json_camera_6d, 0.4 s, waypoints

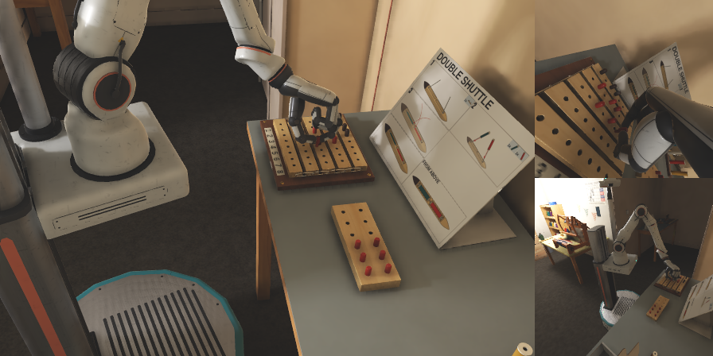R 134 -88 1289, 14 95 28, 98 -18 12, 0, tips 25 51 154, 26 78 156, 9 64 89, -14 61 79, -31 59 72. Camera 834, 2 -76 -66
{"arm": {"position": [0.134, -0.088, 1.289], "rotation": [-0.166, -0.258, 0.952, 0.976, -0.180, 0.121], "gripper": 0.000, "thumb": [0.025, 0.051, 0.154], "index": [0.026, 0.078, 0.156], "middle": [0.009, 0.064, 0.089], "ring": [-0.014, 0.061, 0.079], "little": [-0.031, 0.059, 0.072]}}

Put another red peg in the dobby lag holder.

{"arm": {"position": [0.146, -0.080, 1.293], "rotation": [-0.165, -0.258, 0.952, 0.976, -0.180, 0.120], "gripper": 0.001, "thumb": [0.026, 0.062, 0.150], "index": [0.028, 0.068, 0.151], "middle": [0.009, 0.064, 0.089], "ring": [-0.014, 0.060, 0.079], "little": [-0.030, 0.059, 0.073]}}
